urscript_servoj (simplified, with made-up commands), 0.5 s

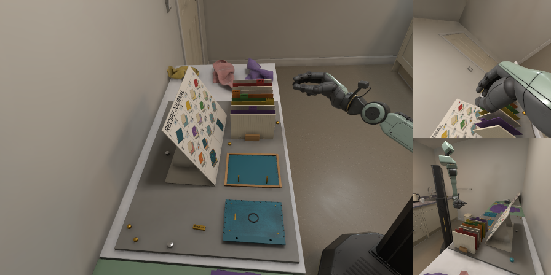R joints 87 -11 112 28 -11 59, 172 -550 277, 71 -71 -2, -70 -71 5, 11, tips 19 41 149, 31 71 150, 8 71 150, -13 49 80. Torso joints 773. Base. Camera 875 8 817, -36 -65 -67, -83 55 -8
servoj([1.5217, -0.1911, 1.9512, 0.4894, -0.2003, 1.0353])
rq_move(231)
set_thumb([0.019, 0.041, 0.149])
set_index([0.031, 0.071, 0.150])
set_middle([0.008, 0.071, 0.150])
set_ring([-0.013, 0.049, 0.080])
set_torso([0.773])
set_base([0.000, 0.000, 0.0000])

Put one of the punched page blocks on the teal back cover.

servoj([1.4726, -0.1989, 1.9729, -0.0204, -0.2057, 1.5835])
set_thumb([0.019, 0.041, 0.148])
set_middle([0.008, 0.070, 0.150])
set_base([0.000, 0.000, -0.0006])
